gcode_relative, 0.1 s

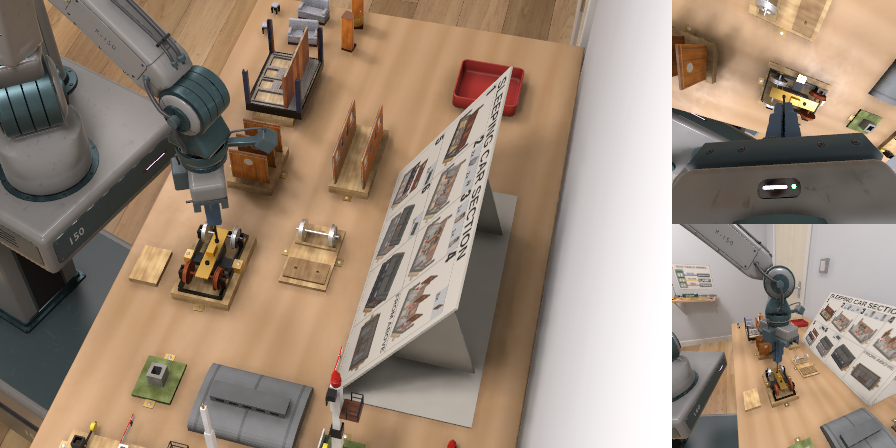R 440 -16 106, 0 0 -100, 69 -72 0, 2. Camera 1103 -671 1190, -36 52 -77, 83 55 -1

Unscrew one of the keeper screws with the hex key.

G91 G1 X-0.4 Y0.3 Z0.0 A0.0 B0.0 C0.0 S0.0
